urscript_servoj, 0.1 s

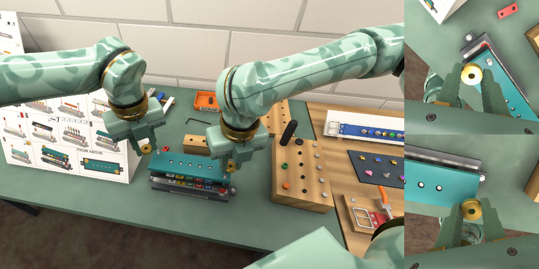R joints 104 50 -102 137 120 -99 -56, 328 -180 148, -1 0 -100, -14 -99 0, 25. L joints 105 10 -101 92 -111 97 58, 445 -8 161, -1 1 -100, 12 -99 -1, 26. Torso joints 352. Base. Head -22 49. Camera 134 -29 526, 61 -25 -75, -38 -93 0
servoj([1.8157, 0.8771, -1.7799, 2.3851, 2.0881, -1.7245, -0.9764]) # right
rq_move(197) # right
servoj([1.8290, 0.1725, -1.7594, 1.6010, -1.9373, 1.6930, 1.0126]) # left
rq_move(194) # left
set_torso([0.352])
set_base([0.000, 0.000, 0.0000])
set_head([-0.3871, 0.8474])

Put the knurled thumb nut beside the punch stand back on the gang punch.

servoj([1.8118, 0.8323, -1.7761, 2.3891, 2.0837, -1.7048, -0.9282]) # right
rq_move(255) # right
servoj([1.8308, 0.1008, -1.7877, 1.5141, -1.9084, 1.6538, 0.6864]) # left
rq_move(255) # left
set_head([-0.3898, 0.8472])
